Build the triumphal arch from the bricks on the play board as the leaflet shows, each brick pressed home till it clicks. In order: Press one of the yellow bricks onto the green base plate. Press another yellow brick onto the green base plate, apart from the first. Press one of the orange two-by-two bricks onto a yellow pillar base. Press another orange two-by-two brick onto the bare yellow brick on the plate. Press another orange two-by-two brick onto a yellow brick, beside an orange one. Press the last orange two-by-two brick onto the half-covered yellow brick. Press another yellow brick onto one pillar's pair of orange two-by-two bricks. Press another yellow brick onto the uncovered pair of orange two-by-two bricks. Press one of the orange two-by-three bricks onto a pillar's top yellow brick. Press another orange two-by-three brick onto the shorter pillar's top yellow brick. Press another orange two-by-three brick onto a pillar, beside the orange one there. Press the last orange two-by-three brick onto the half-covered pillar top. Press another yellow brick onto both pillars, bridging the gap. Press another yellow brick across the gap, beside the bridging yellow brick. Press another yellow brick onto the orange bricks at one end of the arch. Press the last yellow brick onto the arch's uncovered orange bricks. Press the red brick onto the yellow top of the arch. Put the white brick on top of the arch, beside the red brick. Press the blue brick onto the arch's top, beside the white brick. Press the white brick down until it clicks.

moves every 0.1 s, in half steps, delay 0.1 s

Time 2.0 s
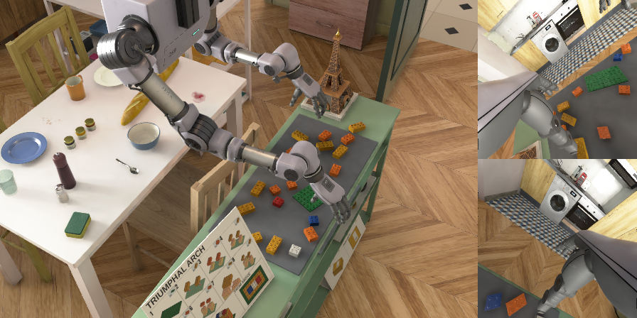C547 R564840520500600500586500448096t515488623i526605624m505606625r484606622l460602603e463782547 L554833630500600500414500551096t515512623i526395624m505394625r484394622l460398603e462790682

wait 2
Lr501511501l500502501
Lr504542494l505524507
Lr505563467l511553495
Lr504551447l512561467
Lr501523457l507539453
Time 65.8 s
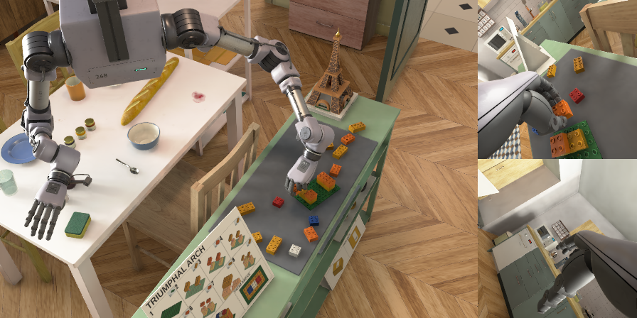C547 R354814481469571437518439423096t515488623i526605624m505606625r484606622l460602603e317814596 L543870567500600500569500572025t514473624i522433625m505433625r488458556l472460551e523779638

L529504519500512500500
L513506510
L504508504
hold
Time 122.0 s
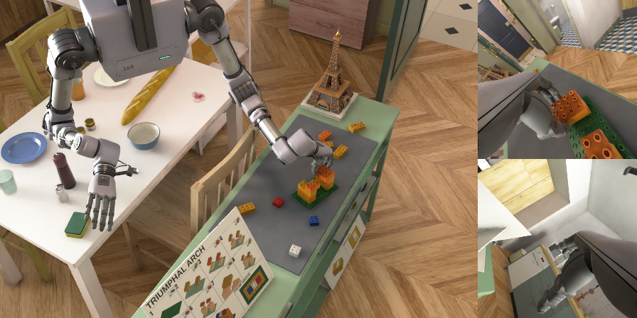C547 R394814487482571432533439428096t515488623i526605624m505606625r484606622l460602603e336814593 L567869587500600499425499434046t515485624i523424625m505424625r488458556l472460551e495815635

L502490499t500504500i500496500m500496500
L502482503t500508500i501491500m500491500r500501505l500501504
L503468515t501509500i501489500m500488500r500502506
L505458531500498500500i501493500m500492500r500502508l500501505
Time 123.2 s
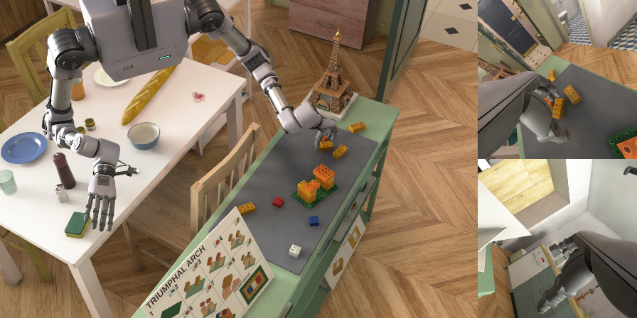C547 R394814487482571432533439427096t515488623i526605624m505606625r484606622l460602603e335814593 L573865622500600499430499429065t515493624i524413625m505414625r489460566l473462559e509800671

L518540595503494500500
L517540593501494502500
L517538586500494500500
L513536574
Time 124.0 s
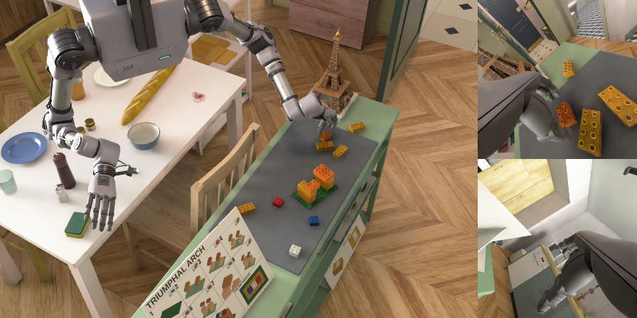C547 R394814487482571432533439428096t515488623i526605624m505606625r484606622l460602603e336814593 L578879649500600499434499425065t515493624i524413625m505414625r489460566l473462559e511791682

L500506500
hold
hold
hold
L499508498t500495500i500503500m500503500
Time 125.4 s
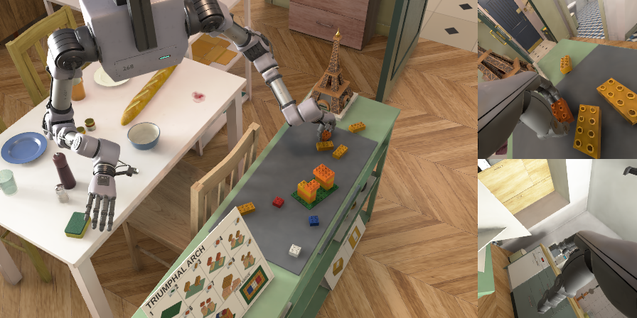C547 R394814487482571432533439428096t515488623i526605624m505606625r484606622l460602603e336814593 L578884650500600500433500425045t515484624i523424626m505424625r489460566l473462559e507796678

L499498498t503466491i499515497m500515495r500500497l500500497
L500494500t505456483i498522494m500521492
L501486502r500500497
L500478497t505457482i498525493m500524491r500500497l500500498
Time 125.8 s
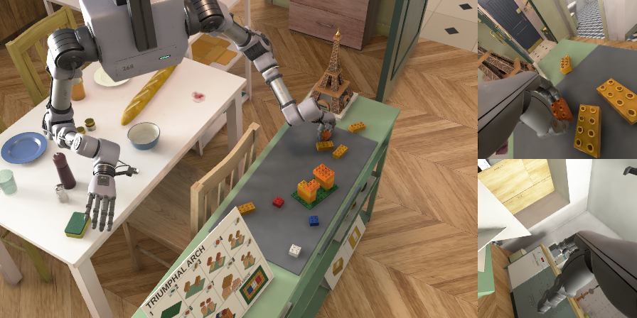C547 R394814487482571432533439428096t515488623i526605624m505606625r484606622l460602603e336814593 L578884650500600500434500425041t515480624i523424625m505424625r489460563l473462557e507796679

L495470486t505457483l500500498
L490466468r500500497l500500498
L481464445500502500500m500524492r500499497l500499498
L474464425500504500500
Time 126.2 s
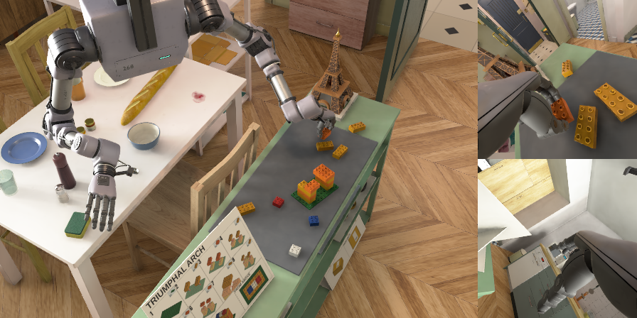C547 R394814487482571432533439428096t515488623i526605624m505606625r484606622l460602603e336814593 L577877645500600500433501425041t514481624i523425625m505425625r489460560l473462554e509793681

L469464412498506501500r500499497l500499498
L466466404
L465468402500504500500
L464470401500506500500r500499499l500499499
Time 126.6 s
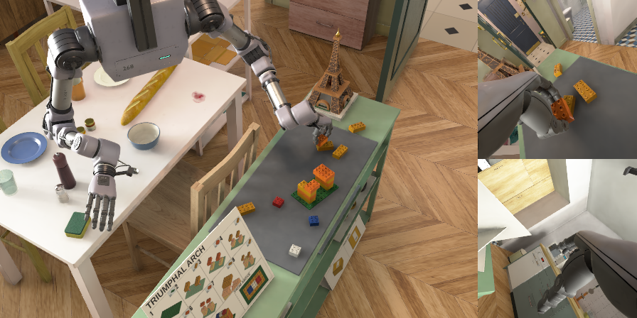C547 R394814487482571432533439428096t515488623i526605624m505606625r484606622l460602603e336814593 L570870626500600500431500428041t514481624i523425625m505425625r488459557l473461552e506799675

L464470401
L466472401500504500500
L466476401501504502500
L464480401501506502500
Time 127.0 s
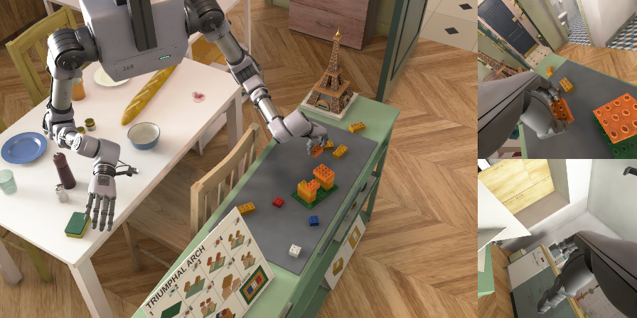C547 R394814487482571432533439428096t515488623i526605624m505606625r484606622l460602603e336814593 L562863605500600500428500430041t514481624i523425625m505425625r488458556l472460552e498810658

L465484402500506500500
L464488405
L468494414500504500500
L473500424500504500500
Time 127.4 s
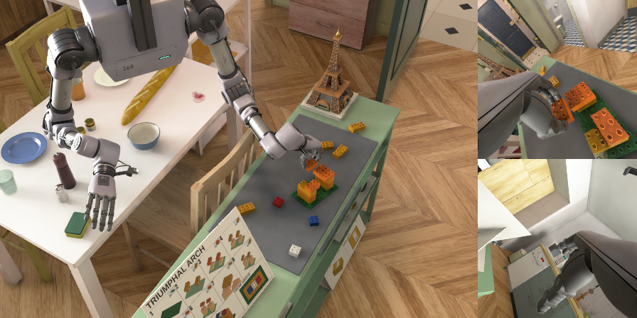C547 R394814487482571432533439428096t515488623i526605624m505606625r484606622l460602603e336814593 L555860585500600500426500432041t514481624i523425625m505425625r488458556l472460552e489816637

L481506445
L487508465499502498500
L496508483
L498508494
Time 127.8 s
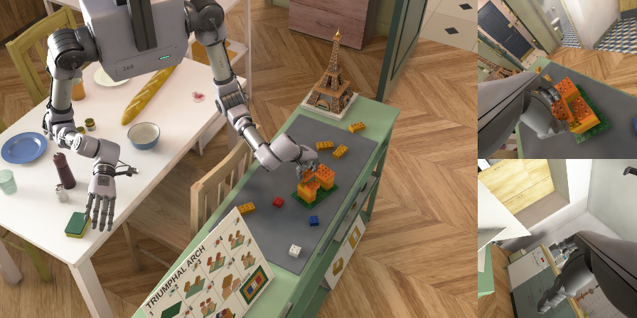C547 R394814487482571432533439428096t515488623i526605624m505606625r484606622l460602603e336814593 L551861574500600500425501434041t514481624i523425625m505425625r488458556l472460552e484817624

L500504500498500501500
hold
L501500502
hold
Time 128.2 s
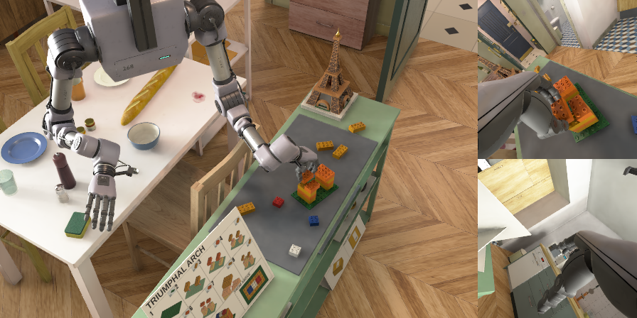C547 R394814487482571432533439428096t515488623i526605624m505606625r484606622l460602603e336814593 L551862574500600500425500434041t514481624i523425625m505425625r488458556l472460552e484817624

hold
L500504500
L500510500503500500500
L500518500
L500522500
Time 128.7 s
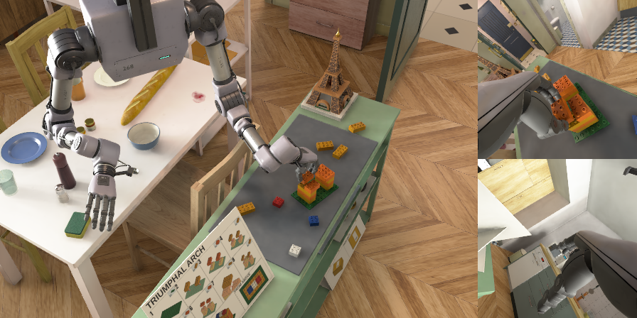C547 R394814487482571432533439428096t515488623i526605624m505606625r484606622l460602603e336814593 L551863574500600501425500434041t514481624i523425625m505425625r488458556l472460552e484817623

L500520500
L500516500t506456482r500499500l500499499
L500510497
L500508497
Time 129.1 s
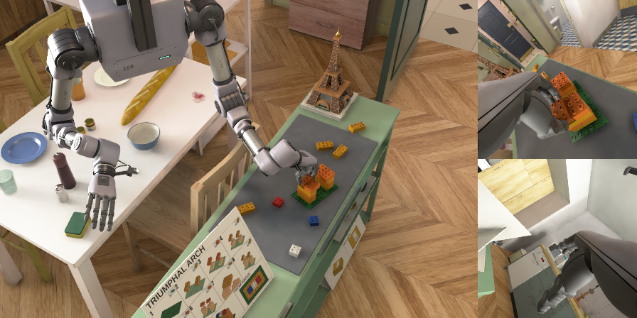C547 R394814487482571432533439428096t515488623i526605624m505606625r484606622l460602603e336814593 L551867574500600501425500434041t514481624i523425625m505425625r488457556l472460551e483817623

hold
L498502497
L499502498
L502502499
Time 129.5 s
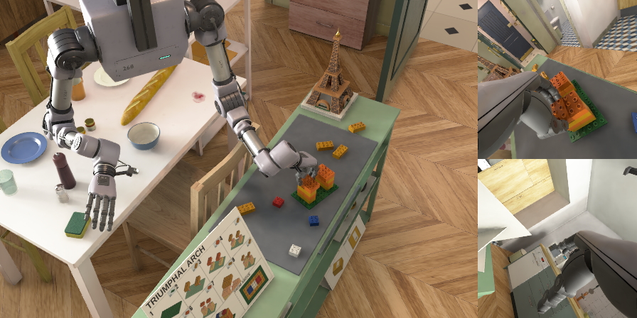C547 R394814487482571432533439428096t515488623i526605624m505606625r484606622l460602603e336814593 L551868574500600501425501434041t514480624i523425625m505425625r488457556l472459551e483817622

L504502502
L503502505
L501502504
L497504502
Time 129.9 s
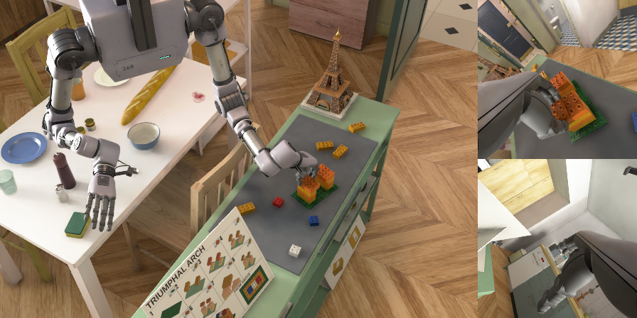C547 R393814487482571432533439428096t515488623i526605624m505606625r484606622l460602603e336814593 L551868574500600501425500434041t514481624i523425625m505425625r488457556l472459551e483817623

L497506502
L496512501500500503500
L496518501
L494524502
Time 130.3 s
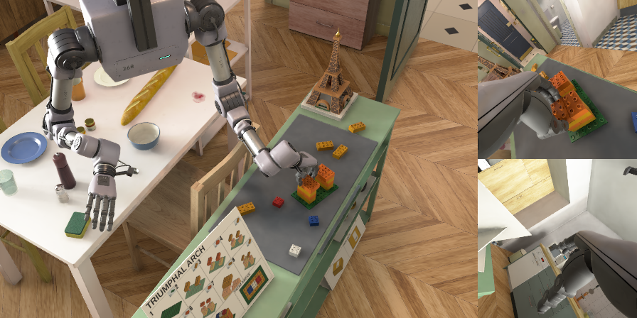C547 R394814487482571432533439428096t515488623i526605624m505606625r484606622l460602603e336814593 L551868574499600500425500434041t514481624i523425625m505425625r488457556l472459551e483817623

L491526501502500503500
L490532503
L488532504
hold
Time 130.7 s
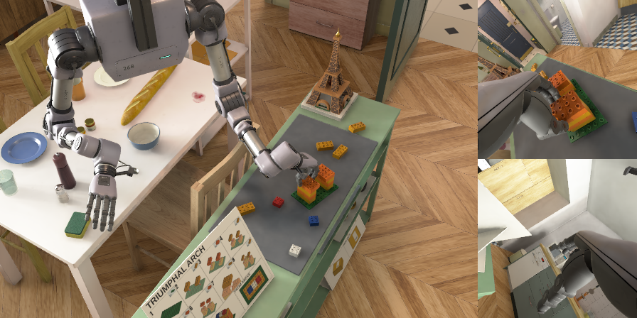C547 R394814487482571432532439428096t515488623i526605624m505606625r484606622l460602603e336814593 L551869574499600501425500434041t514482624i523426625m505426624r488457556l472459551e483817622

hold
L494516502500500503500t502476494i499512498m500511497
L499502498500500500500t500499500i500501500m500501500
L499500498t500501500i500499500m500499500
L499500498
